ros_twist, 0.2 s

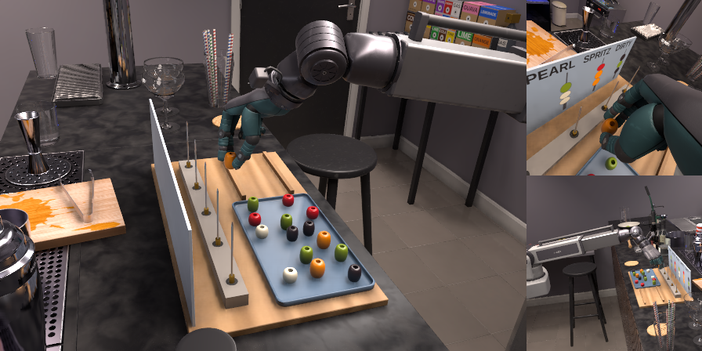R 730 -395 127, 29 2 -96, 7 -100 0, 15, tips 15 32 122, 24 63 123, 6 61 123, -8 29 70, -17 31 62. Base. Camera 1088 220 471, -50 -73 -47, -84 55 4

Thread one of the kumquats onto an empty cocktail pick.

twist: {linear: {x: -0.001, y: -0.210, z: 0.088}, angular: {x: 0.00, y: 0.00, z: 0.00}}
gripper: {position: 0.000}
thumb: {thumb_x: 0.000, thumb_y: 0.000, thumb_z: 0.000}
index: {index_x: 0.000, index_y: 0.000, index_z: 0.000}
middle: {middle_x: 0.000, middle_y: 0.000, middle_z: 0.000}
ring: {ring_x: 0.001, ring_y: 0.001, ring_z: -0.005}
little: {little_x: 0.000, little_y: 0.000, little_z: 0.000}
cmd_vel: {linear: {x: 0.000, y: 0.000}, angular: {z: 0.00}}
